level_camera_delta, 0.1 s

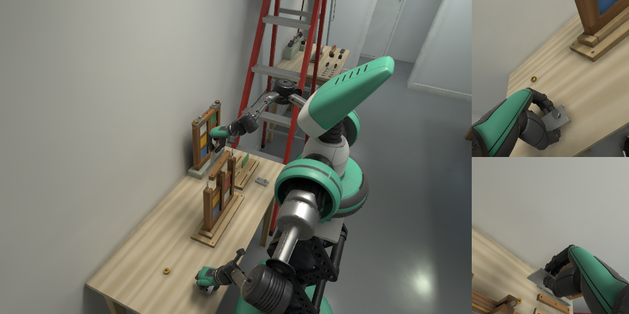R -48 775 1020, -15 98 12, -89 -18 42, 0, tips 15 39 124, 24 54 126, 5 54 125, -10 43 56, -22 42 51. L -44 1144 622, 0 100 0, 90 0 -44, 32, tips 14 -22 124, 23 -68 125, 6 -69 124, -10 -43 56, -22 -41 51. Base. Camera 1158, 3 62 78, 100 -5 0

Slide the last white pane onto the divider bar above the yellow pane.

R493488449497500496501t502519492i498490496m500491495r500499500l500500500 L500501499500500500485t501480495i499510497m499508497r500500500l501501501 B500500500
